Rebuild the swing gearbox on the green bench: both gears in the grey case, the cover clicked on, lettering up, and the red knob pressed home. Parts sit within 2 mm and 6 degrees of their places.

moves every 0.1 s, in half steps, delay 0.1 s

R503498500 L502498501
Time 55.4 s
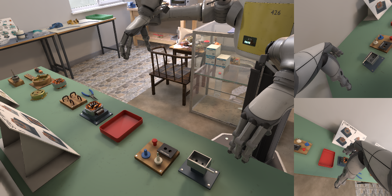C532 R485567448500600500416500446104t509490633i525612635m507613635r489613631e505546544 L558591335500600500584500554104t509510633i525388635m506387635r489387631e633608351

Ri499500500m500498500
Ri497500500m499479498r500489501
Ri494500500m498453484r499455493
Ri493500499m500441458r499437468
Rm501458454r500446443
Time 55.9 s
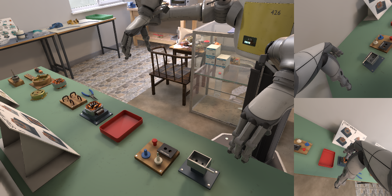C532 R485567448500600500416500446088t509490633i520612635m505577627r488583630e505546544 L558591335500600500584500554104t509510633i525388635m506387635r489387631e633608351

Rm502482466r501475449
Rr501494476
Rm500499493r501499493
Rm500500495r501500497
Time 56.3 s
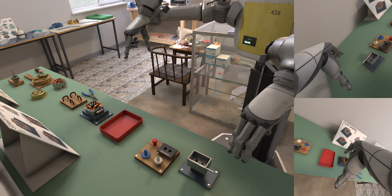C532 R485567448500600500416500446074t509490633i517612634m507547584r489543575e505546544 L558591335500600500584500554104t509510633i525388635m506387635r489387631e633608351

hold
Rt500502501i499498501r500501498
R503504490500498500500t501506501i499491502
R502516471499496502500t501509501i499487502
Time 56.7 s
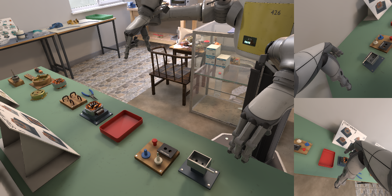C532 R485567448500600500416500446073t509491633i516612634m507547580r489543571e505546544 L558591335500600500584500554104t509510633i525388635m506387635r489387631e633608351

R501528447499494502500t501510500i500486500
R501540427499492502500i500490499
R501546414499490502500i501492500
R502550410498490503500t500502498i500492500
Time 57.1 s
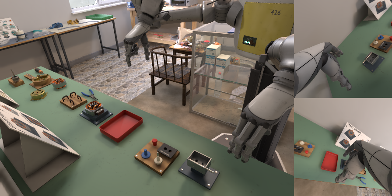C532 R485574436500600500419500442053t511502635i516595635m507547580r489543571e503550536 L558591335500600500584500554104t509510633i525388635m506387635r489387631e633608351

R502550410498488503500t501505500i500490500
R502550410498488503500t502509500i500489500e499542420 L504498501
R500550409498490503500t502510500i500489500e502538420
R500552409498490503500t502511500i500489500e505534422
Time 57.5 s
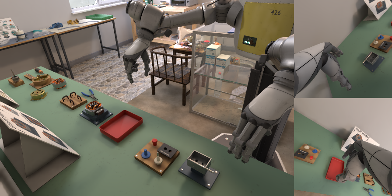C532 R485584418499600499424499436040t512508634i516583635m507547580r489543571e501556521 L558591335500600500584500554104t509510633i525388635m506387635r489387631e633608351

R501550407498488503500t502511500i500495500e508530425
R503550408496488502500t502510501i500495500e512532423
R502550410495490503500t501508500i500496500
R499550410496490505500t501508500
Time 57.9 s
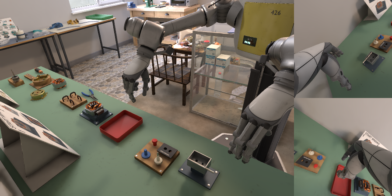C532 R484595399499600498429498430024t514521634i516575636m507547580r489543571e503562505 L558591335500600500584500554104t509510633i525388635m506387635r489387631e633608351

R499552410496488505500t500500499
R501554412498488503500t500504499i500493498m500500499r500500499
R499562423496490502500t500500501i500499500m500500501r500500501
R501568437496492502500t501503501m500500501r500500501e531538441
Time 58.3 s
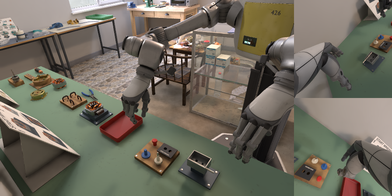C532 R484606380497600498435496424016t515526633i517569635m507547579r489544571e507566490 L558591335500600500584500554104t509510633i525388635m506387635r489387631e633608351

R501568460t501503501m500500501
R502556478498498503500t500503499i500498499r500500499
R499536494t500507498i500493498m500500498r500500497
Rt500501500i499500500m500500499r500500499
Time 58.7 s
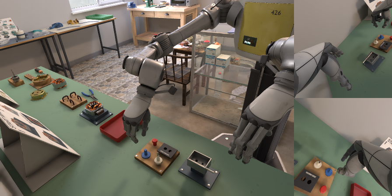C532 R484619372497600497437495422013t515529634i517570635m507547580r489543571e512572481 L558591335500600500584500554104t509510633i525388635m506387635r489387631e633608351

Rm500500501r500500501
R500498503m500500501
Ri500502500
R505508504i500501500
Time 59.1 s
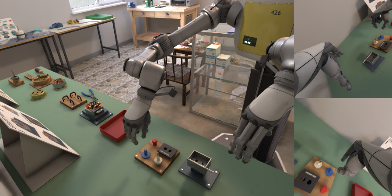C532 R484620372496600496437494423013t515530634i516570635m507547580r489543572e512573481 L558591335500600500584500554104t509510633i525388635m506387635r489387631e633608351

R511524506
R515540507
R518550506
R513550505
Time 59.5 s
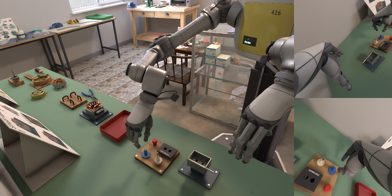C532 R486626373496600496437494423013t515530634i516571635m507547580r489544572e513575482 L558591335500600500584500554104t509510633i525388635m506387635r489387631e633608351

R506542505
R502530504
R500518503
R502508501e501496493
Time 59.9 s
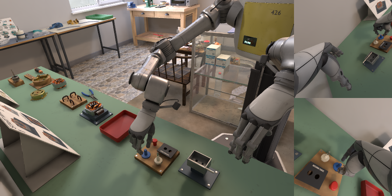C532 R487634373496600496437494423013t515529634i516571635m507547580r489544572e514579482 L558591335500600500584500554104t509510633i525388635m506387635r489387631e633608351

R503504502e498490493
Re498490496
hold
R500498503
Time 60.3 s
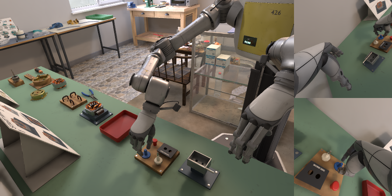C532 R487635373496600496437494423013t515529634i516571635m507547580r489544572e514578482 L558591335500600500584500554104t509510633i525388635m506387635r489387631e633608351

Rt500501500
Rt501504500i500497500
Rt501505500i500496500
Rt501505500i500495500
Rt501505500i501495500
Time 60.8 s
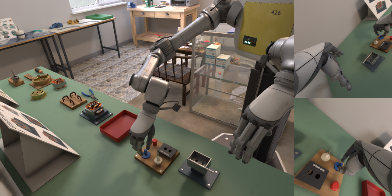C532 R487636373496600496437494423008t516533634i516568635m507547580r489544572e514578482 L558591335500600500584500554104t509510633i525388635m506387635r489387631e633608351

Rt501504500i501495500
Rt501504500i501495500
Rt501504500i500495500
Rt500501500i500499500
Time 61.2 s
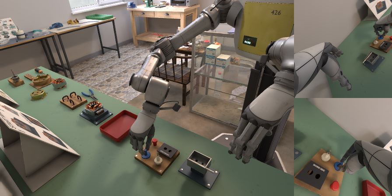C532 R487636373496600496437494423002t516537635i517563636m507547580r489544572e514578482 L558591335500600500584500554104t509510633i525388635m506387635r489387631e633608351

Rt500506498i500495498m500500499r500500498
Rt501509497i501492497m500500496r500500497
Rt501509497r500500497
Rt501509497i502491497m500500496r500500497
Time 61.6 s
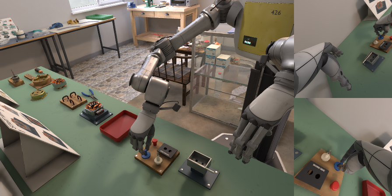C532 R487636373496600496437494423000t517538634i517562635m507547578r489544569e514578482 L558591335500600500584500554104t509510633i525388635m506387635r489387631e633608351

Rt501509497m500500497r500500497
Rt500509497m500500497r500500497
Rt501509497m500500497r500500497
Rt501509497m500500497r500501497
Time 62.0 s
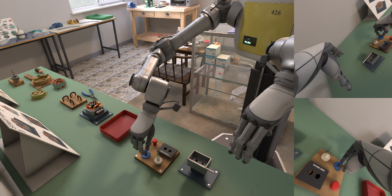C532 R487636373496600496437494423000t517539634i518562635m507547574r489544566e514578482 L558591335500600500584500554104t509510633i525388635m506387635r489387631e633608351

Rt501509498i501491497m500500497r500501497
R502496504
Rt501509498m500500497r500501497
R502496504
